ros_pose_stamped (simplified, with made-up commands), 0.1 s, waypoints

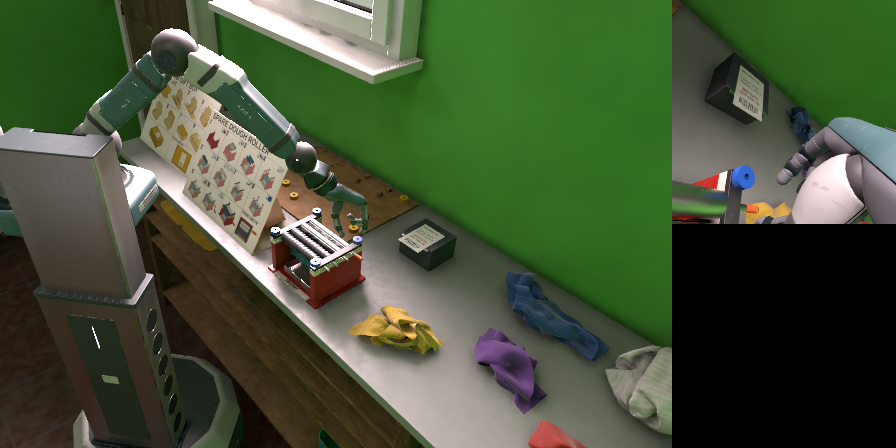R 63 -640 1044, -23 -12 -97, 30 -95 5, 22, tips 15 21 124, 15 73 126, 7 43 74. Base. Camera -1051 -747 1890, 80 11 -59, 15 -99 2
pose: {position: {x: 0.0626, y: -0.6405, z: 1.0443}, orientation: {x: 0.980, y: 0.150, z: -0.123, w: 0.043}}
gripper: {position: 0.0218}
thumb: {thumb_x: 0.0146, thumb_y: 0.0211, thumb_z: 0.1241}
index: {index_x: 0.0154, index_y: 0.0726, index_z: 0.1255}
middle: {middle_x: 0.0065, middle_y: 0.0431, middle_z: 0.0742}
base: {forward: 0.0000, left: 0.0000, turn_left: 0.000}

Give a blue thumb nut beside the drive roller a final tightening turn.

pose: {position: {x: 0.0867, y: -0.6531, z: 1.0243}, orientation: {x: 0.948, y: 0.252, z: -0.189, w: 0.051}}
gripper: {position: 0.0220}
thumb: {thumb_x: 0.0148, thumb_y: 0.0210, thumb_z: 0.1241}
index: {index_x: 0.0154, index_y: 0.0724, index_z: 0.1255}
middle: {middle_x: 0.0065, middle_y: 0.0431, middle_z: 0.0736}
base: {forward: 0.0010, left: 0.0000, turn_left: 0.000}
